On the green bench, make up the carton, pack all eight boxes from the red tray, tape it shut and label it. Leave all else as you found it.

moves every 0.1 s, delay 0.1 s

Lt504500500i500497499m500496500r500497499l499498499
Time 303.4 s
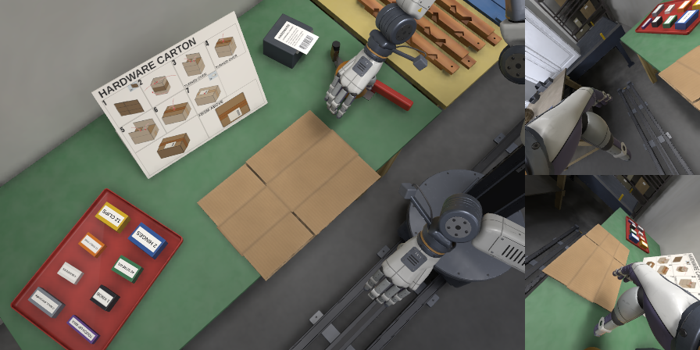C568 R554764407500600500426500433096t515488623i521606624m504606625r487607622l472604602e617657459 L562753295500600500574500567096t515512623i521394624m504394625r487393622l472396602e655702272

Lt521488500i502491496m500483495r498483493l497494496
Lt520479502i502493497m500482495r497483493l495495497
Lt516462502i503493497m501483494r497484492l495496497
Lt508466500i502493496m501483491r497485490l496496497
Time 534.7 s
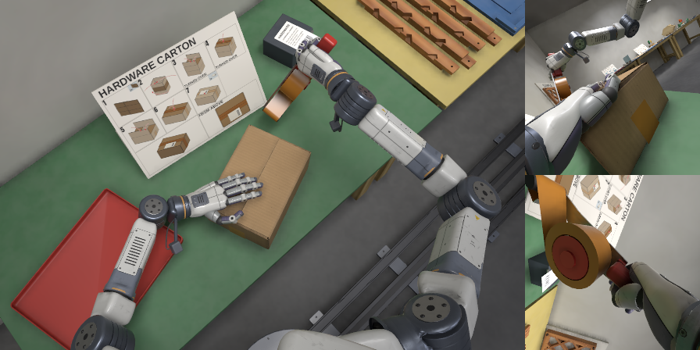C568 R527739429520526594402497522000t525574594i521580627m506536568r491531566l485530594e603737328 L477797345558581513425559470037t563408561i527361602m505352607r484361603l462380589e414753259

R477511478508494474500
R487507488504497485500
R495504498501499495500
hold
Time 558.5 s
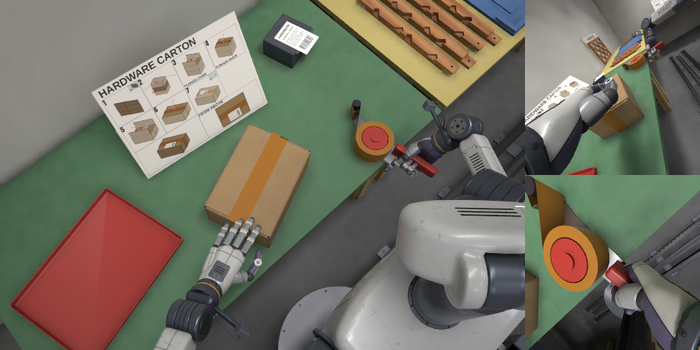C568 R587805375425533443505589545000t525574594i522583628m506537568r490532565l485528591e642760310 L481773305516593532459536416034t555408566i526363605m505355609r483367608l459386595e436708197

hold
R500500500499500500500t500507492i500491500m500501498r500501498l502500499
Rt500503496i500497500r500500499l501500500
Rt500499501i500501501m500501500r500501500l499500500
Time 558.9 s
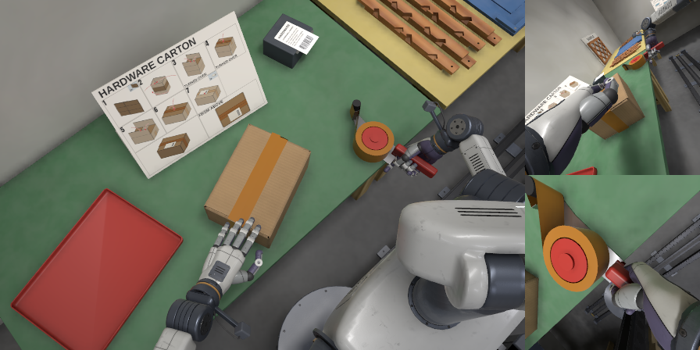C568 R587806375425533443505589545000t525573594i522583628m506537569r490532565l485528591e642760310 L481773305516593532459536416034t556408566i526363605m505355609r483367608l459386595e436708197

Rt500498502i500504501m500501500r499502501l498501501
Rt500497502i500502501m500502500r499503502l497503501
Rt497466525i500512498m499521536r498523539l490534515
Rt492431530i499515497m499563553r498565554l493566514
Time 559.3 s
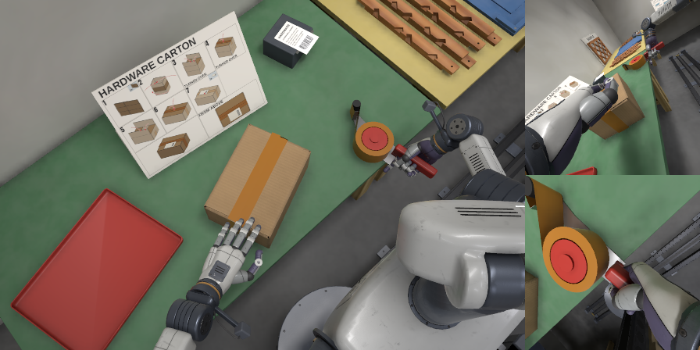C568 R587806375425533443505589544000t526569597i522589628m505538571r489533568l481530593e642760310 L481773305516593532459536416034t555408566i526363605m505355609r483367608l459386595e436708197

Rt488409516i499518495m499571547r499570547l494575502
Rt493442504i499514495m499549520r499549519l498542497
Rt497477497i499510496m500514501r500519501l499516494
Ri500501500m500502501r500506500
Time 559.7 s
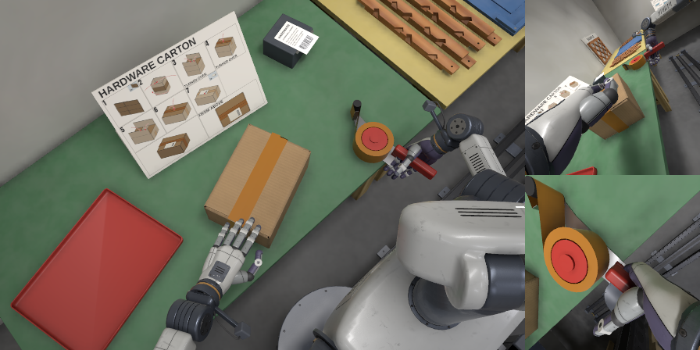C568 R587806375425533443505589545096t515486622i521609623m504603625r488600622l472602603e642760310 L481773305516593532459536416034t555408566i526363605m505355609r483367608l459386595e436708197

Ri500496502r500506499l500502499
R502499501t499506502i500486504m500494501r500496499l500497502
R510495508t499514501i500485503m500488500r500490499l500492504
R520491515i500486501r500489500
